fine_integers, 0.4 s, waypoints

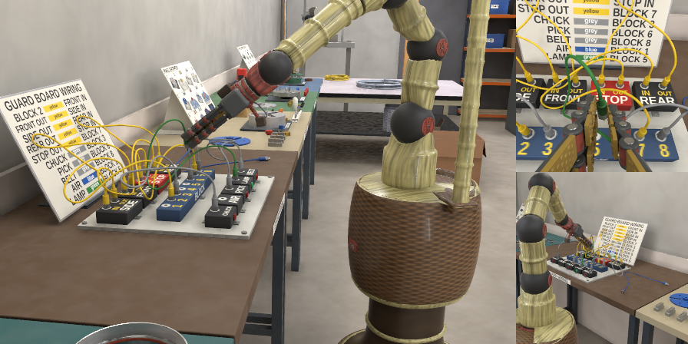R 695 86 1025, 70 -30 -64, -33 -94 8, 13. Base. Camera 851 1497 1322, -22 -94 -27, -97 23 1
69450,8583,102543,26410,-4071,12049,1252,0,0,0

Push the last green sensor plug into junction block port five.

69618,9121,93408,26435,-5066,13409,39,2,-2,1
